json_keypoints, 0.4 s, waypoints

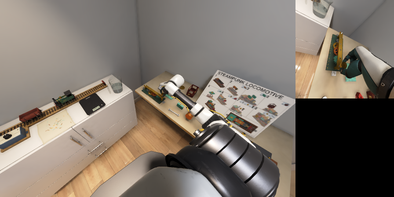R 463 -474 92, 0 0 -100, 98 -18 0, 10, tips 15 29 124, 16 64 125, 7 45 63, -10 43 56, -22 42 51. Base. Head -34 48. Camera 57 -50 677, 55 -38 -75, -57 -82 0
{"arm": {"points": [463.1, -473.7, 211.6, 448.4, -471.4, 91.5, 478.4, -476.9, 91.6], "thumb": [15.0, 28.9, 124.2], "index": [15.6, 64.1, 125.2], "middle": [6.7, 44.7, 62.9], "ring": [-9.8, 42.7, 55.6], "little": [-21.9, 41.8, 50.8]}, "base": [0.0, 0.0, 0.000], "head": [-0.601, 0.837]}

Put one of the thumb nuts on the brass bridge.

{"arm": {"points": [463.4, -475.1, 208.8, 453.5, -473.4, 88.8, 473.2, -476.9, 88.8], "thumb": [16.0, 40.6, 121.1], "index": [16.5, 52.9, 121.6], "middle": [6.6, 44.5, 63.2], "ring": [-10.0, 42.6, 55.6], "little": [-21.4, 41.6, 51.0]}, "base": [-0.1, 0.1, 0.000]}
